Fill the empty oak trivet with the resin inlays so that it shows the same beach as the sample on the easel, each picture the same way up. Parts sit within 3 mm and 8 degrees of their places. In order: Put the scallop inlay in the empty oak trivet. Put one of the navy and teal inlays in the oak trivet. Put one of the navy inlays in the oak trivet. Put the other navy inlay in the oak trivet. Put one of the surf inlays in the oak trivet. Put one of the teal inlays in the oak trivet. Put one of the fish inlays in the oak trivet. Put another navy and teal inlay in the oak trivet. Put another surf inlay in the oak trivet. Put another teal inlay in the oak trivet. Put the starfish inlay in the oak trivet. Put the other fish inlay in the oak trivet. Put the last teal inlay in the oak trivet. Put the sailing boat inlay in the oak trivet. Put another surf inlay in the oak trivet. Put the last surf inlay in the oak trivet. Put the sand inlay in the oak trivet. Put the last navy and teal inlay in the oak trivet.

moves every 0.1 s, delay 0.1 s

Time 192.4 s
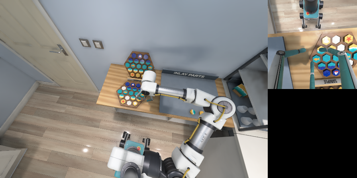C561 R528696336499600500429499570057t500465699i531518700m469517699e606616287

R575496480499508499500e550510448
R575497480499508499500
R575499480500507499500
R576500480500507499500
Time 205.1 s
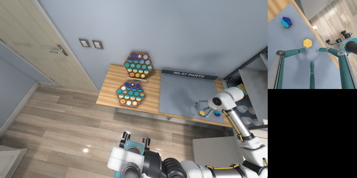C561 R639698310499600500403499476058t500464699i530518700m469517699e645644221

R519504494
R506505498
R500504499
R498503499
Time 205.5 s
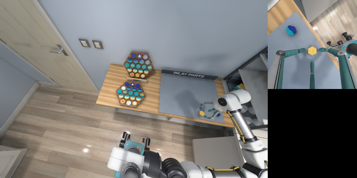C561 R646701308500600500403500476058t500464699i530518700m469517699e645645218

hold
hold
R499499500
hold
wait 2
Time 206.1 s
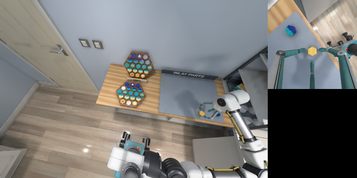C561 R646701308500600500403500476058t500464699i530518700m469517699e645646218

hold
hold
R498498499
R498497499
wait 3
R498509500500501500500
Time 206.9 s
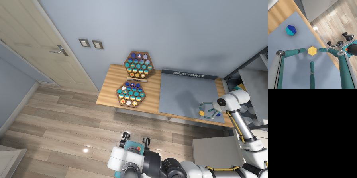C561 R646701308500600500403500476058t500464699i530518700m469517699e645646218

R497519500
R497525500
R498522499t500503500i497498500m502499500e501503496
R499515499t500505500i495497500m504498500e500501498
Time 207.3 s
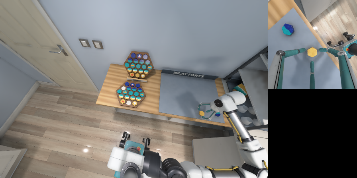C561 R646707309500600500403500477058t500465699i530518700m469517699e645647217

R499509499t500505500e500500498
Rt500505500i495497500m504498500
Rt500505500i495497500m504498500
Rt500505500i495497500m504498500
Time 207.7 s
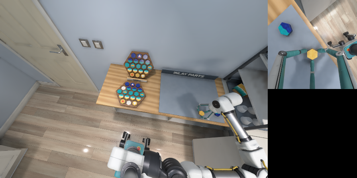C561 R646711309500600500403500477044t500472700i524514700m474515699e645647217

Rt500501500i498499499m501500500
Rt500502499i496498498m504498499
hold
R498496500
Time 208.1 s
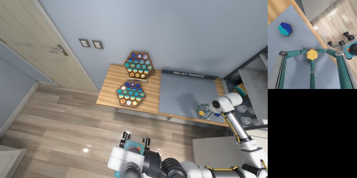C561 R646711309500600500403500477043t500473699i523513699m475515699e645647217

R498491500
R493482501i497499500
R483472502m503497499
R466468504
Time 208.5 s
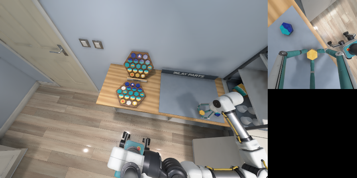C561 R644707309500600500403500477043t500473699i523513700m475515699e645646218

R447468508500499500500
R432474510
R424480512500498500500
R421486512e495483530
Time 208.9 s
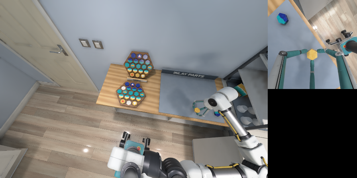C561 R624698313501600500403501476043t500472699i523513700m474514699e645643225

R420489512e494481534
R420491512e492479537
R420493512500499501500e489481543
R420495512e486481546
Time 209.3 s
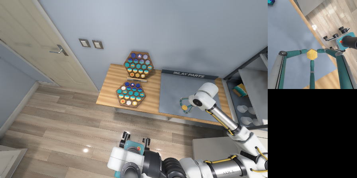C561 R601695316501600500403501475043t500472699i523513700m474514699e643637234

R420496512499498501500e482480550
R420497512
R420498512500499500500
R420499512500499500500
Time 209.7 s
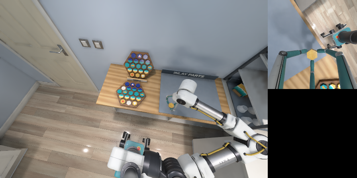C561 R571694321501600499404501473043t500472699i523513700m474514699e634628257

R420500511e465485555
R420500512500499501500e461484553
R420501512e454484553
R420501512500499501500e451487551
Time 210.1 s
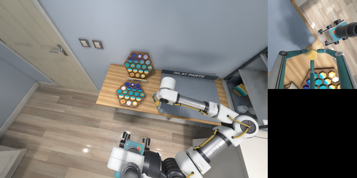C561 R545694324502600499404501472043t500472699i523513700m474514699e620622276

R419503511500498500500m504499499e447491550
R420503512e443493547
R420503512e440494543
R421504512501499501500e439496538
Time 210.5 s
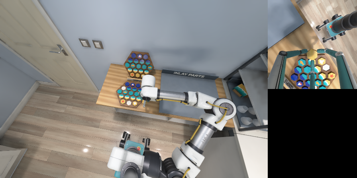C561 R522695328502600499404502471043t500473699i523513700m475515699e606619289

R422505512501499501500
R430505510
R442504508m504497499
R461503505
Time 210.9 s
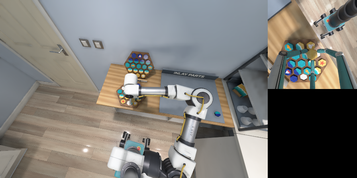C561 R495698332502600499405502470041t500473699i522513700m476514699e580618303

R479504502t500502500i497498499m502498500
R492504500t500503500i497498499
R498504499
R500503499500499500500m502499500
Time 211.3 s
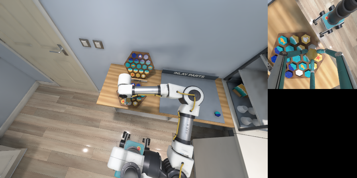C561 R490699333502600499405501470038t500475699i520512699m477513699e576619305

R499503499t500502500i498498500m503498500
Ri498498500
Rt500503501i498499501m503498501
R499500500t500504501i497499501m503498501
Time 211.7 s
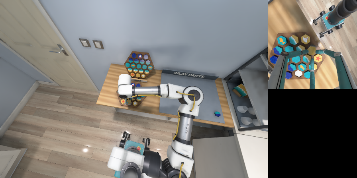C561 R490700333502600499405501469031t500477699i517510699m480511699e576620305

Rt500505500i497498500m504498500
Rt500506500i496497500m505497500
Rt500506500i496497500m505497500
Rt500505500i496498500m504497500
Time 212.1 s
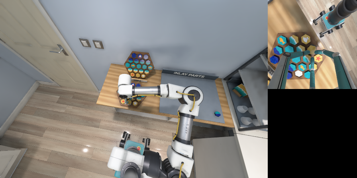C561 R490700333502600499405501469017t500485700i513507699m486508700e576620305

Rt500506500i496498500m505497500
Rt500506500i496498500m505497500
Rt500506500i496498500m505498500
Rt500498500i500500501m500500499
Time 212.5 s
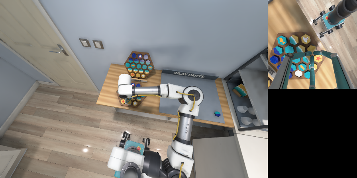C561 R490700333502600499405501469005t500492700i508505699m492505700e576620305

R499499499500496501500t500491500i506504500m494504500
R501498498501491502500t500485500i511507500m488507500
R502497498502482503500t500484500i514508500m486508501
R504496497502475505500t500487500i512507500m488507500
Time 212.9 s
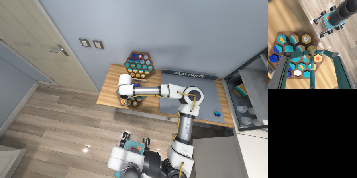C561 R491700333500600500407500463025t500481700i516510700m484509700e577621305

R504496496503469505500i508504500
R506496496504467506500e524513495
R506496496505467506500e523511494
R505496497505467505500
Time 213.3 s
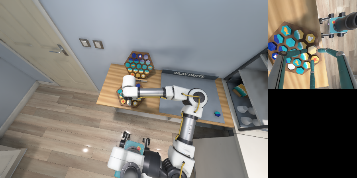C561 R492699332492600503429497430046t500471700i526515700m474515700e586625304

R504497497505471504500
R503497497504476503500
R502500498503484503500
R500504499
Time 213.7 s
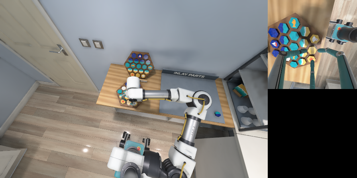C561 R493698331487599505451498413047t500471700i526515700m474515700e590627302

R498506500
R498505499
R498503499
hold
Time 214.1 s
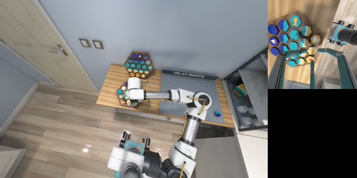C561 R493700331486599505455498411047t500471700i526515700m474515700e591630302

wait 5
R499500499
hold
hold
hold
R496501499502492495500t500499500i501501500m499500500
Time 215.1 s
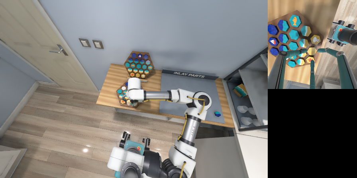C561 R493700331486599505455498411047t500471700i526515700m474515700e591630302

R494504499503484492500
R492509499504478488500
R492513498504478488500e477497509
R495510498504484491500e485496505
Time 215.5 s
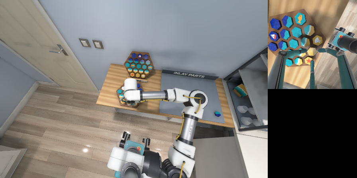C561 R492703331495600507475505403048t500470700i527516700m474515700e584629305

hold
R499502499501497499500
R499503499
hold
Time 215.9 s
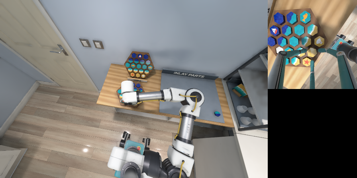C561 R492705332499600509482508402048t500470700i527516700m474515700e583629306

R499501500
R499500499
R499500499
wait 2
R498504499
R499508500
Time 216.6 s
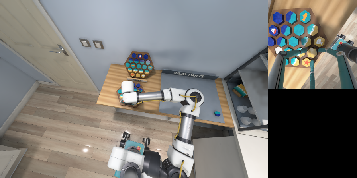C561 R492706332498600508482508402048t500470700i527516700m474515700e583629306

R499510500
R499508500t500504500i497498500m503499500
R499506500t500506500i495497500m505498500
R498504499t500506500m505498500
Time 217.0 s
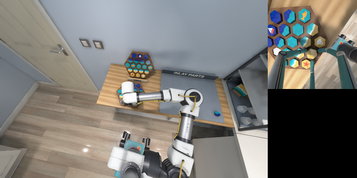C561 R492709332498600508482508402045t500472700i525515700m475514700e583632307

R499503499t500501500i495497500m500499500
Ri495497500
R499501499t500505499i496498499m505498499
Rt500509498i495497498m510496498
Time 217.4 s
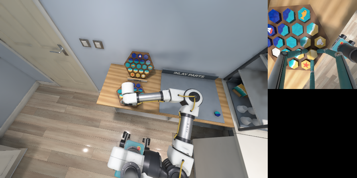C561 R492710332498600508482508402040t500473700i521512700m475513700e583632307

hold
Ri494496498m508495498
R499499499
R499497499
R499494500499502500500
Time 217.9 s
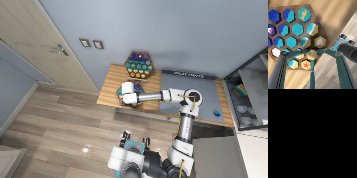C561 R492710332498600508482508402038t500475700i521513699m477513700e583632307

R498490500496506500500
R498489501492510500500
R499490501489514499500
R499494501489514499500
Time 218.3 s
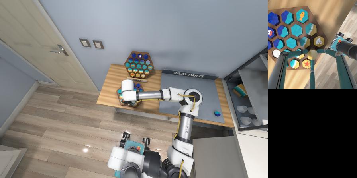C561 R492707332499600501473501404037t500476700i522513699m478513700e581631307

R499497500491511499500
R499499500
R499500500497503500500
hold
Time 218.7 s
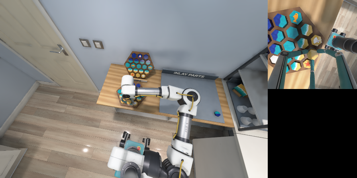C561 R492707332499600493464494407037t500476700i522513699m478513699e580632308

R499500499
hold
Ri493495498m506498498
hold
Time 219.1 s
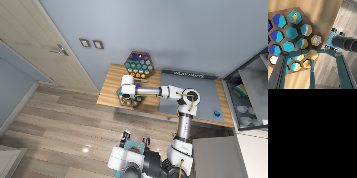C561 R492707332499600492463493407036t500476700i522513699m479512699e580632308

hold
R499502499503504499500t500504499i493497498m505497499
R499504499506508499500t500503499
R499505499m506496498e503495498
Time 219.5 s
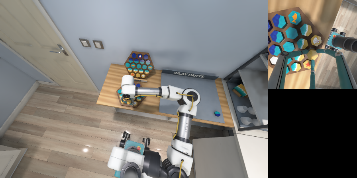C561 R492708332499600494461494408036t500477699i521512699m478514699e580632308

R498504499503504499500
R498504499
R498503499t500504499
R499502499i493498498
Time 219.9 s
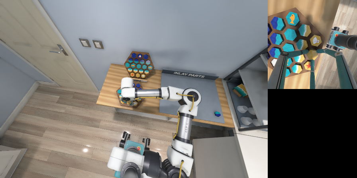C561 R492709331500600498456498410036t500477699i521512699m478513699e580630307

R499502499t500503499i495498499m505497499
R499502500t500501500i498499500m502499500
Rt500499500i501500500m500499500
R499501499m499500500
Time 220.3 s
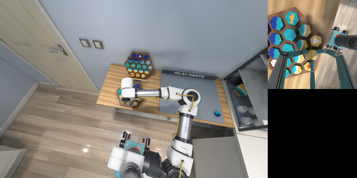C561 R492710332500600498456498410038t500476699i522512699m477514699e580631307

Rt500499500i501501500m498501500
Rt500499500i501501500
hold
Rt500499500m498501500
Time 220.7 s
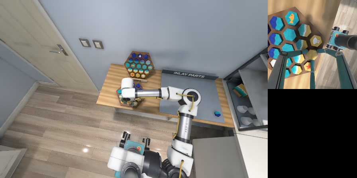C561 R492710332500600498456498410040t500474699i523513699m477514699e580631307

hold
Ri496498500m498500501
Rm498501501
Ri496498500
Rt500502500i497499499m502499500
Rt500504499i495497498m504497499
hold
R498500500500502500500
R498499500500505500500m504498500
R499499500500507500500
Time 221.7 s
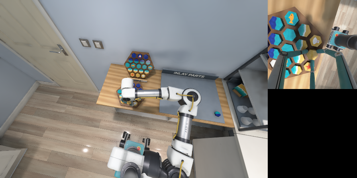C561 R492710332500600498455498411037t500475699i521512699m478513699e580631307

R499499500500508500500i495498499
R499500499501506500500t500501500i497499500m501499500
Rt500499500i499500500m500500499
Ri501500500m499500500
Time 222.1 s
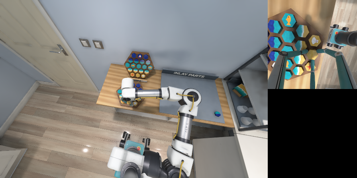C561 R492710332499600498448498415038t500475699i522512700m478514699e580631307

Rt500499500i501501500m498500500
hold
hold
R499498500t500499500
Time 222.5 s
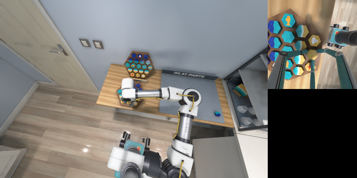C561 R492710332499600498448498415039t500474699i523513700m478514699e580631307

R499497500
R499495500
R498493499t500499500
R498490499i501501500
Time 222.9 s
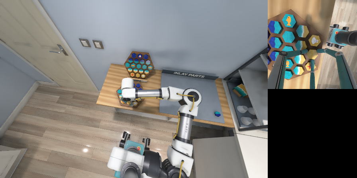C561 R492709332499600498448498415041t500474699i523513700m476514699e580630307

R498488499
R499489499t500499501i501501500
R499492499
hold
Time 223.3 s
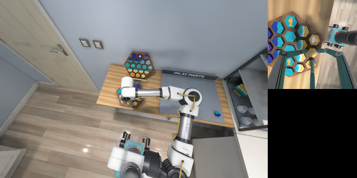C561 R492706332499600498448498415042t500472700i524514700m476514699e580629307

R499497500
Rm499500501
hold
hold
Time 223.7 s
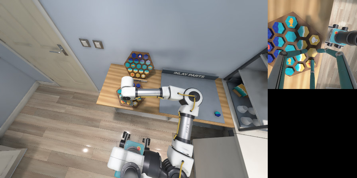C561 R492705332499600498448498415043t500472700i524514700m475514700e580628307

R499494499
R501488499500501499500
R511478498500503499500
R524472496500507500500t500498500i502501500m499501500e523484487
R545472493500515500500t500493500i507504500m494504500e541483477
